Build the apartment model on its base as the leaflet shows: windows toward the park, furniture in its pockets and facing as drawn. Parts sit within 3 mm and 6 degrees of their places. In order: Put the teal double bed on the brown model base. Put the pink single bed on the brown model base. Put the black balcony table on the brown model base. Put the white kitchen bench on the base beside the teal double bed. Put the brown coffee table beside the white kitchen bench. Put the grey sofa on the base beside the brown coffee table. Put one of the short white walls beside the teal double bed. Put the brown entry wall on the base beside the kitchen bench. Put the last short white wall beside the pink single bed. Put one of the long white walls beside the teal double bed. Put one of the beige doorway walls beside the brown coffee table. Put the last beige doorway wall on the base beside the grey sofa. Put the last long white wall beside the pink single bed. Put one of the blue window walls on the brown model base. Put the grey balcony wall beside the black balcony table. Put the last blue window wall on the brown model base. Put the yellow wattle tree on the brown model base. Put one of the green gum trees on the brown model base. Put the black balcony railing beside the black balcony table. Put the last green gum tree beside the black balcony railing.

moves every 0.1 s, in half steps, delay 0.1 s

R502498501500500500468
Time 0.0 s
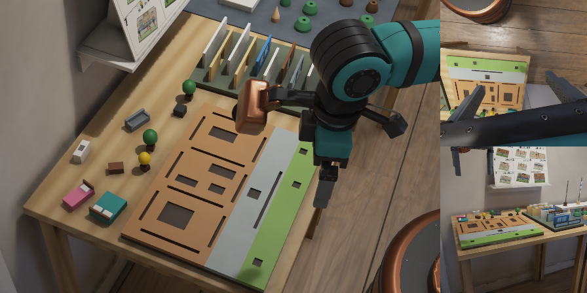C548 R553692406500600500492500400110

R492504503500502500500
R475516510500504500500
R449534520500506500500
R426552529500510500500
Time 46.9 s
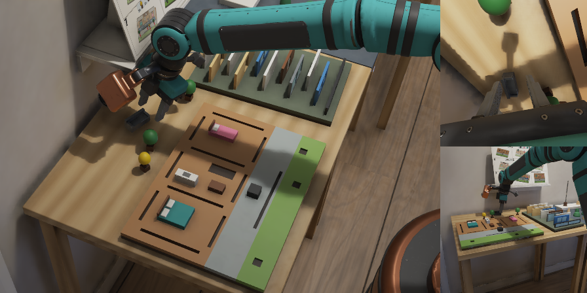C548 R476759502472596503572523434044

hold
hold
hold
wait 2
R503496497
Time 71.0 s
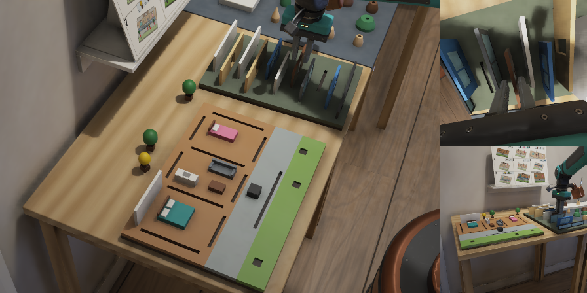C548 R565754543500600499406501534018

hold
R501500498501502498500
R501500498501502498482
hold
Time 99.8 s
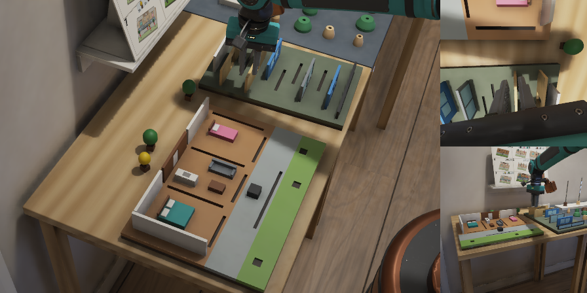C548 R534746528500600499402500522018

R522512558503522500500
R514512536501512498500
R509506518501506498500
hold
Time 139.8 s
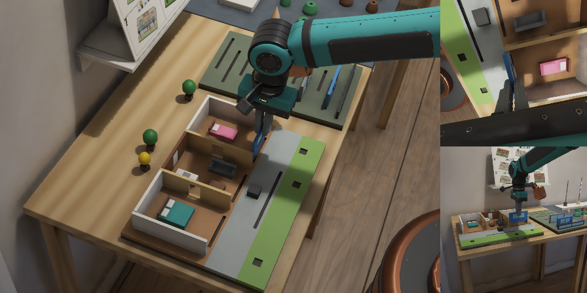C548 R539750479501600500408500539005

R503526500
R503522500
R501522498
R501516498
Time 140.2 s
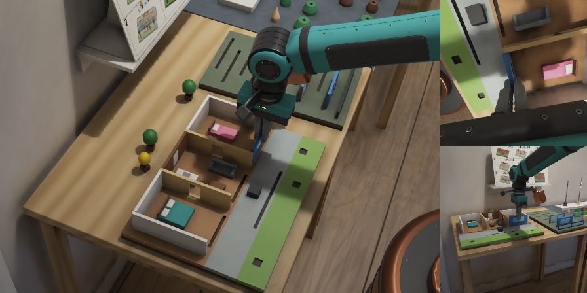C548 R539754479500600500408500539005

hold
hold
R501502498500500500514
R501502498500500500513
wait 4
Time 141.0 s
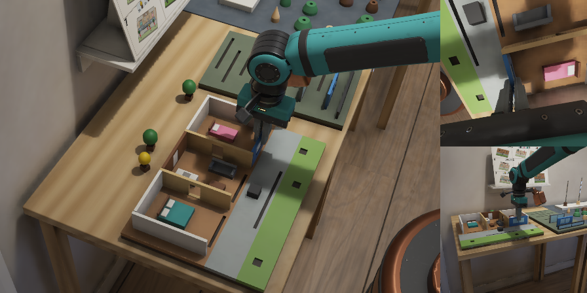C548 R539755479500600500408500539009

hold
hold
R503494500
R502478501
R505458504
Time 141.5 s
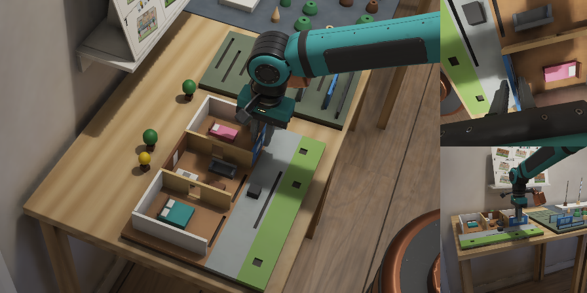C548 R539755479500600500408500539018

R513446522
R528448545500498500500
R544464575
R559478595500498500500
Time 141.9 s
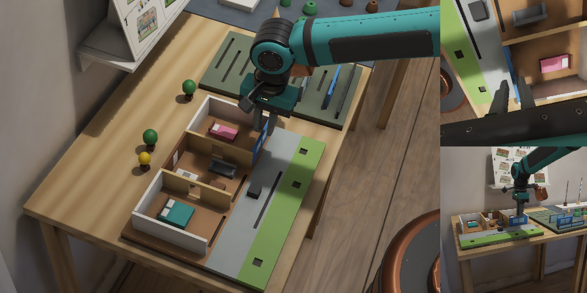C548 R541748483500600500408500538018

R565490608500498500500
R569496614
R569500614502496501500
R570500615
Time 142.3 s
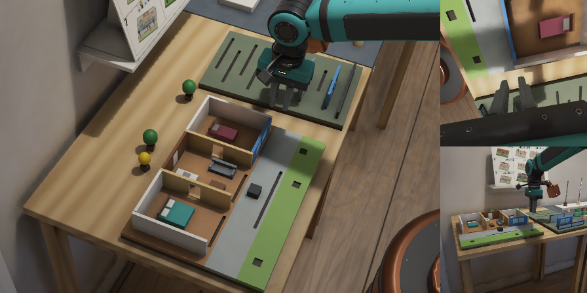C548 R552746501500600499407500537018

R568500611
R565502608501498498500
R556502595501498498500
R547504580
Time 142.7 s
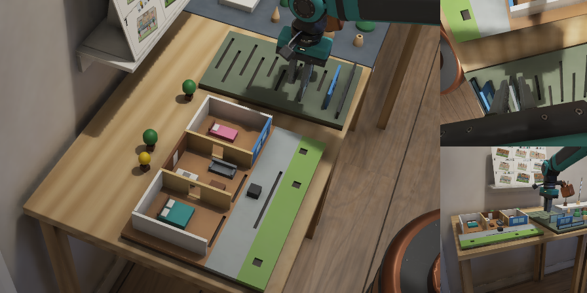C548 R562746520500600499407500536018

R537506558503498500500
R527510542
R516508524
hold
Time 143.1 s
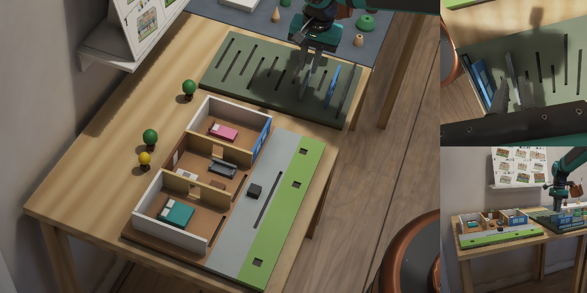C548 R568748530500600500406500535018

hold
hold
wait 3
R501498496
hold
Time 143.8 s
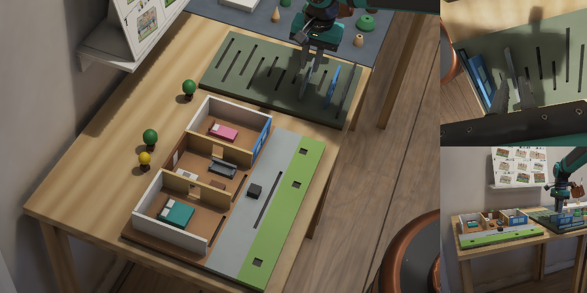C548 R569748532500600500406500535018

hold
hold
R501514498
R501532498
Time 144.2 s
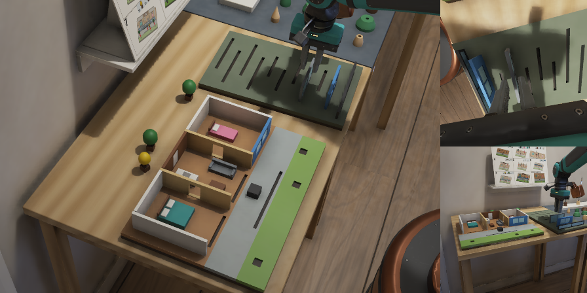C548 R569750531500600500406500535018

R501542498
R501538498
R503522497
R503508497500500500500
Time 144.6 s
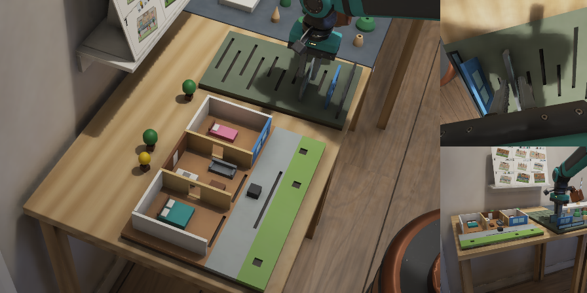C548 R569756531500600500406500535018

hold
R501498498500500500482
hold
hold
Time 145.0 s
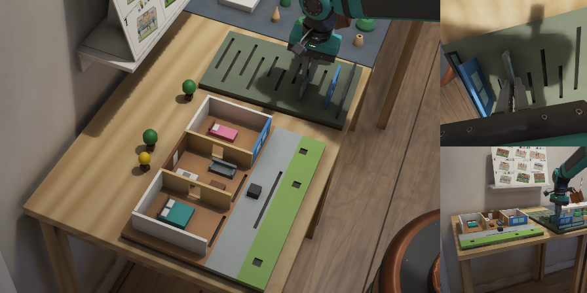C548 R569756531500600500406500535005

hold
R501494498
R501482498
R501464498
R500442494
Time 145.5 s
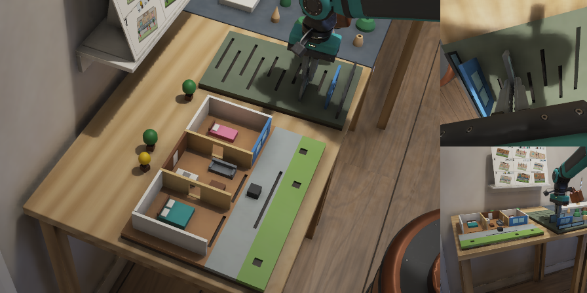C548 R569754531500600500406500535005

R498430490
R493438481
R490452475
R491474479
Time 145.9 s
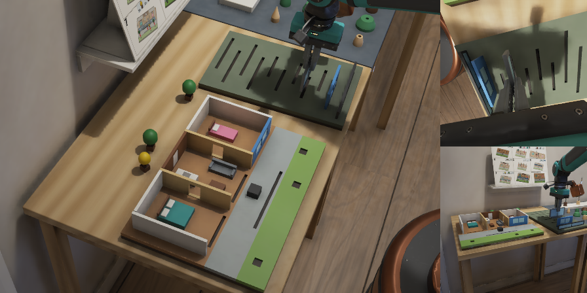C548 R568745529500600500406500535005

hold
R500494494500500500500
hold
hold
R491488479
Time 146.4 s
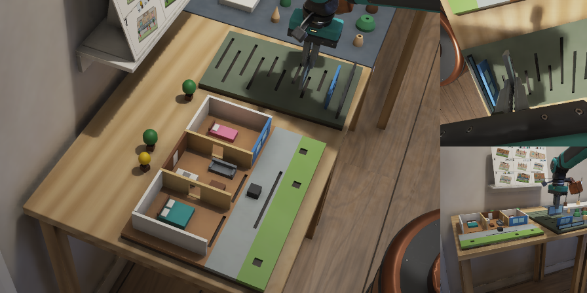C548 R567743528500600500406500535005

R478482455503502500500
R461476422
R448476398504502498500
R442480383
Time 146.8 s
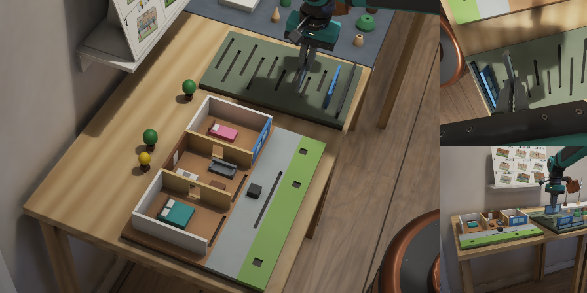C548 R562740519501600502407500536005

R438484376501502498500
R437488373503502500500
R435490373
R435492373503500500500
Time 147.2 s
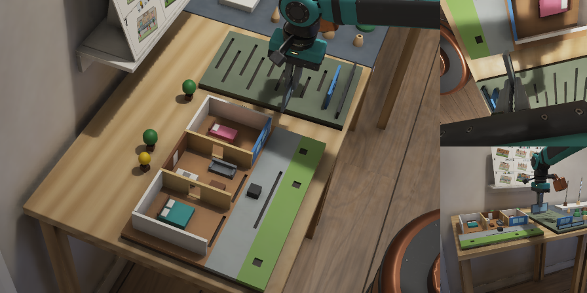C548 R552738499502600504407500537005

R436492375
R436492375501502498500
R436492375501502498500
R438494376501502498500
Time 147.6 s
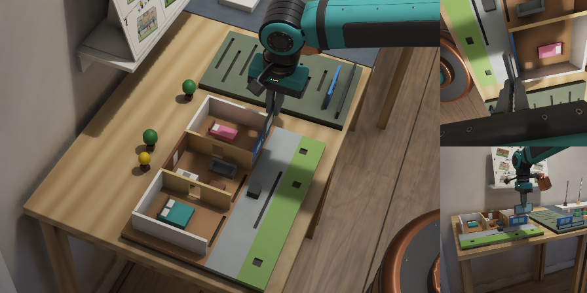C548 R541736478503600506407500537005

R439496380503502500500
R446498394
R455502411
R468508436
